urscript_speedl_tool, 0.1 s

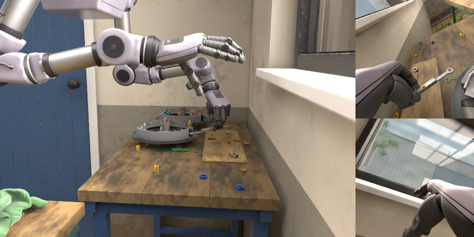R 87 36 712, 72 67 18, 69 -68 -25, 96, tips 15 -12 123, 26 105 124, 5 106 125, -16 106 122, -40 102 103. L 143 263 1224, 0 100 1, -41 -1 91, 7, tips 15 -37 124, 21 -59 125, 5 -58 125, -11 -40 60, -27 -38 54. Base. Camera 346, 0 19 98, 100 0 0

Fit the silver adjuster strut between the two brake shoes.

speedl(in_tool([0.000, 0.000, 0.000, 0.00, 0.00, 0.00]), a=5) # right
rq_move(0) # right
set_thumb([0.000, 0.000, 0.000]) # right
set_index([0.000, 0.000, 0.000]) # right
set_middle([0.000, 0.000, 0.000]) # right
set_ring([0.000, 0.000, 0.000]) # right
set_little([0.000, 0.000, 0.000]) # right
speedl(in_tool([0.088, 0.185, -0.095, 0.02, 0.02, -1.08]), a=5) # left
rq_move(255) # left
set_thumb([0.000, 0.000, 0.000]) # left
set_index([0.000, 0.000, 0.000]) # left
set_middle([0.000, 0.000, 0.000]) # left
set_ring([0.000, -0.005, -0.010]) # left
set_little([0.000, 0.000, 0.000]) # left
set_base([0.000, 0.000, 0.00])
